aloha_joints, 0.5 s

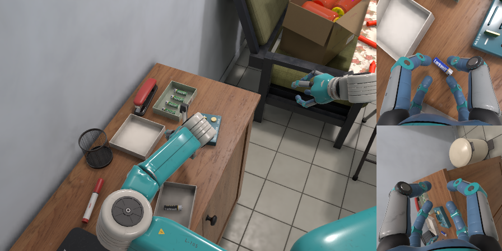R joints 101 55 -72 113 57 -70 -63, 576 -93 133, 74 22 -64, -64 55 -54, 38, tips 0 -26 123, 26 0 124, 0 26 123, -25 0 124. L joints 107 76 -94 111 -104 70 6, 557 313 59, 48 13 -87, 51 -85 15, 38, tips 0 25 123, 26 0 123, 0 -26 123, -26 0 123. Torso joints 257. Camera -47 456 926, 60 -18 -78, -33 -94 -4
[1.869, 1.321, -1.634, 1.946, -1.812, 1.224, 0.105, 0.30, 0.000, 0.025, 0.123, 0.026, 0.000, 0.123, 0.000, -0.026, 0.123, -0.026, 0.000, 0.123, 1.758, 0.955, -1.258, 1.972, 0.987, -1.229, -1.098, 0.30, 0.000, -0.026, 0.123, 0.026, 0.000, 0.124, 0.000, 0.026, 0.123, -0.025, 0.000, 0.124, 0.257]

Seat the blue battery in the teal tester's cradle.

[1.841, 1.192, -1.583, 1.532, -1.338, 1.404, -0.797, 0.30, 0.000, 0.026, 0.123, 0.025, 0.000, 0.123, 0.000, -0.026, 0.123, -0.026, 0.000, 0.123, 1.758, 0.955, -1.258, 1.972, 0.987, -1.229, -1.098, 0.30, 0.000, -0.025, 0.123, 0.025, 0.000, 0.123, 0.000, 0.026, 0.123, -0.025, 0.000, 0.123, 0.257]
